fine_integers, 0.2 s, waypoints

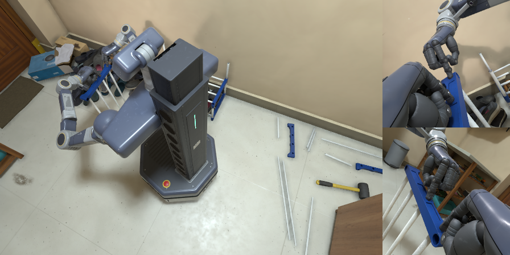R 622 -87 581, 4 49 -87, 20 85 49, 0, tips 21 44 80, 16 54 126, 6 44 74, -10 40 67, -22 38 60. L 596 12 582, 10 -48 -87, -34 81 -48, 0, tips 21 -44 81, 19 -55 127, 7 -43 74, -10 -40 66, -22 -39 60. Base. Camera -466 295 1586, 35 -33 -88, -75 -66 -5
62213,-8747,58147,-3216,-30086,-7934,0,2140,4374,8034,1607,5397,12619,592,4392,7445,-976,3985,6658,-2208,3831,5977,59564,1236,58179,-5607,29724,-7928,0,2085,-4408,8055,1865,-5470,12668,655,-4342,7450,-981,-3994,6589,-2250,-3858,5969,0,0,0

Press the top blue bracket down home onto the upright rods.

62040,-8598,55211,-3391,-29922,-7252,0,2180,4398,8033,1991,3517,11954,591,4392,7440,-963,3962,6659,-2206,3831,5970,59288,1000,55326,-5562,30089,-7116,0,2132,-4419,8129,1939,-3456,11829,657,-4340,7443,-984,-3986,6661,-2244,-3851,6078,-4,3,-2
